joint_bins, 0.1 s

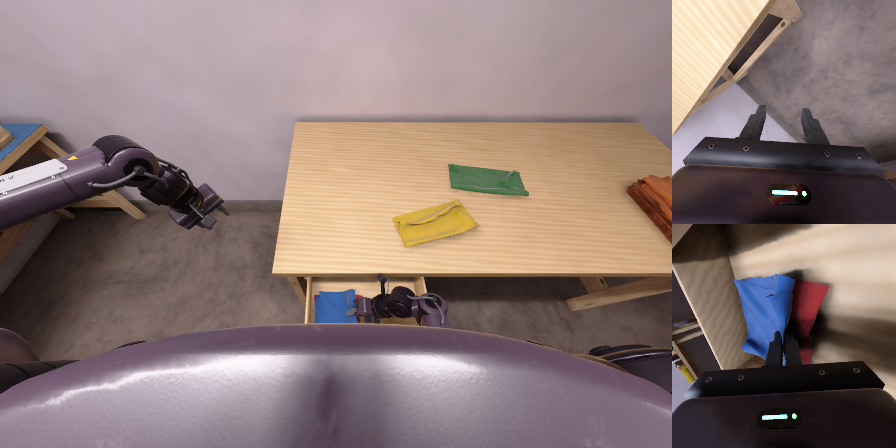R joints -20 3 1 86 -65 -42 56, 264 -50 699, 0 63 -78, -1 -78 -63, 4. L joints 92 72 -107 107 -63 -12 -12, 479 349 953, 24 0 -97, -69 71 -18, 50. Torso joints 804. Base. Head 0 58. Camera 122 2 1500, 53 0 -85, 0 -100 0

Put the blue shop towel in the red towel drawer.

128 128 128 128 128 128 128 13 128 128 128 128 128 128 128 117 128 128 128 128 128 128
